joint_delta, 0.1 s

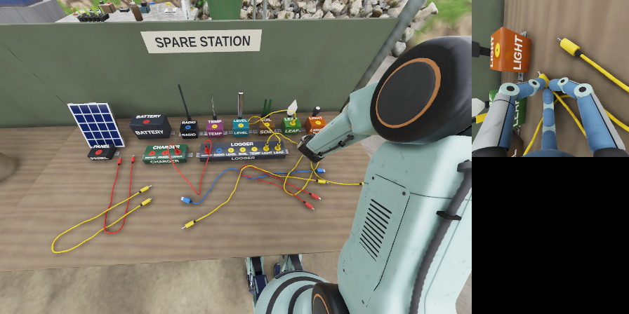R joints 9 21 124 -140 26 -19, 518 -161 13, 61 -40 -68, -57 37 -73, 7, tips 0 -18 147, 9 1 144, -8 0 143. Torso joints 141. Base. Head -3 54. Camera 57 206 581, 58 -3 -81, -5 -100 0

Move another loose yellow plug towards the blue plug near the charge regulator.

R500500500501501500493t500500500i487498493m512499494 B500500500 E500499
